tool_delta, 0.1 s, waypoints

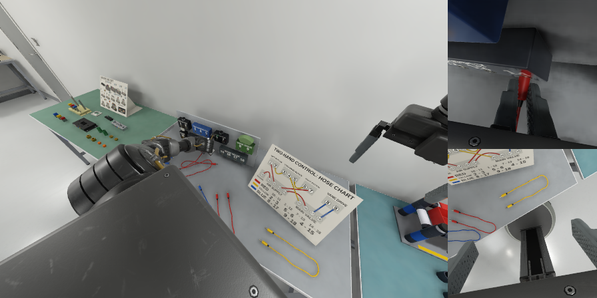R 324 240 167, 0 100 0, 67 0 -75, 110. L -125 755 740, -15 75 64, 75 51 -42, 12. Base. Head 48 46. Camera 813, 0 72 70, 100 0 0

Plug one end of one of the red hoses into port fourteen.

R504498501500500500500 L509500505500502499488 B500500499 E497500
